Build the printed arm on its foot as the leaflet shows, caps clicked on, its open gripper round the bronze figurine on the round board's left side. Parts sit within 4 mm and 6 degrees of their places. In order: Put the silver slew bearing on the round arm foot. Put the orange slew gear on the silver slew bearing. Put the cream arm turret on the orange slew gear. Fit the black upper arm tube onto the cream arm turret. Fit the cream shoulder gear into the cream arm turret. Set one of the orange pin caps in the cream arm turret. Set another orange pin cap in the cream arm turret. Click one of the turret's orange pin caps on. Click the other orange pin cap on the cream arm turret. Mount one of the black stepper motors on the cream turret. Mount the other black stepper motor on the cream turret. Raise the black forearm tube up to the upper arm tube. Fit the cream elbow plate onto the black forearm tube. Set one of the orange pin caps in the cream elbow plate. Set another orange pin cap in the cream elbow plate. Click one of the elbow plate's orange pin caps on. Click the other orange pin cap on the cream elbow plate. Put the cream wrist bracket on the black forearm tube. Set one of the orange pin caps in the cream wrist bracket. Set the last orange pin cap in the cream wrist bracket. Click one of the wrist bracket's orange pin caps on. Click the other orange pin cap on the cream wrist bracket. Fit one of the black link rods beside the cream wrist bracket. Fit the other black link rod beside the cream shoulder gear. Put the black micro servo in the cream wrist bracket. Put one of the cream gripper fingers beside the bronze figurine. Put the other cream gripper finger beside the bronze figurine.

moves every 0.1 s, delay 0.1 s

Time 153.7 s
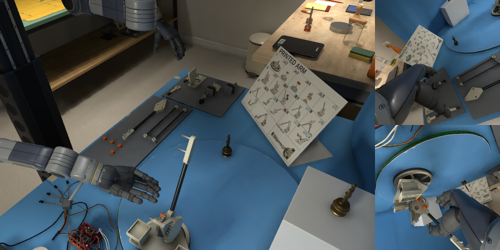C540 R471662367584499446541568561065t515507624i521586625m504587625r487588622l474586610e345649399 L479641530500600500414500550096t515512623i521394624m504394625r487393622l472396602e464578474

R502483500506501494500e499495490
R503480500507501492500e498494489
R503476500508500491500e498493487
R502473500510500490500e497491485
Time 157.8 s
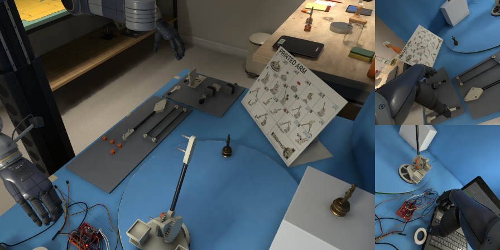C540 R412653355498600491583496444065t515507624i521586625m504587625r487588622l474586610e319574363 L479641530500600500414500550096t515512623i521394624m504394625r487393622l472396602e464578474

R522498501
R531498501
R541498502e544506486
R547497502e548503487
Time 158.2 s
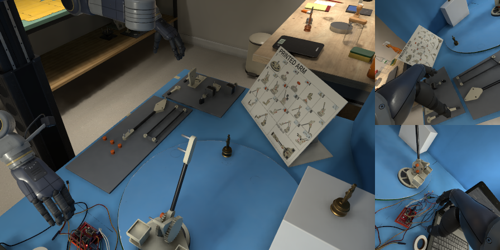C540 R424653355498600491583497444065t515507624i521586625m504587625r487588622l474586610e333576357 L479641530500600500413500550096t515512623i521394624m504394625r487393622l472396602e464578474

R549497502e550505491
R549497502e550506495
R549497502e550507499
R549496501e548505502
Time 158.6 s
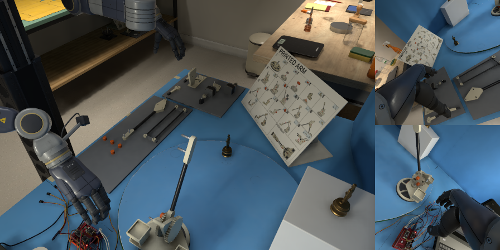C540 R446652355498600491583497444065t515507624i521586625m504587625r487588622l474586610e354578355 L479641530500600500414500550096t515512623i521394624m504394625r487393622l472396602e464578474

R549497501e547506505
R549499501e547507508
R547504502e546509512
R543508501e542511514
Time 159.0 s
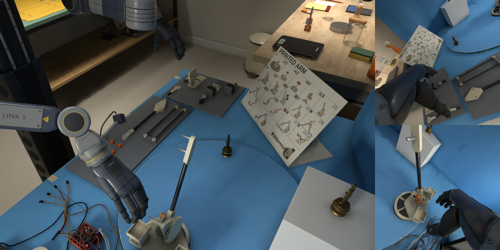C540 R468652355498600491583497444065t515507624i521586625m504587625r487588622l474586610e375581358 L479641530500600500414500550096t515512623i521394624m504394625r487393622l472396602e464578474

R535516500
R525524499
R515529498
R507531497
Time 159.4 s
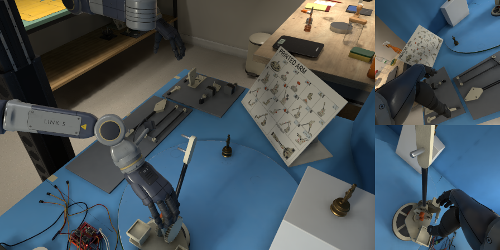C540 R483660355498600491583497444065t515507624i521586625m504587625r487588622l474586610e387588364 L479641530500600500414500550096t515512623i521394624m504394625r487393622l472396602e464578475

R501531497e509518507
R498527498e505513505
R498520499
R498515499
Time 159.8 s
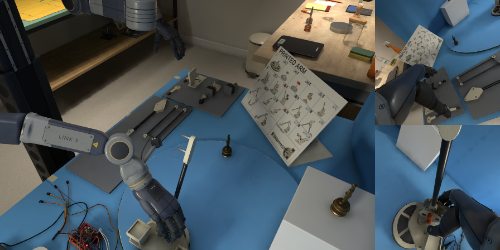C540 R484673354498600491583497444065t515507624i521586625m504587625r487588622l474586610e389595366 L479641530500600500413500550096t515512623i521394624m504394625r487393622l472396602e464578474

R498510499
R499505500
hold
hold
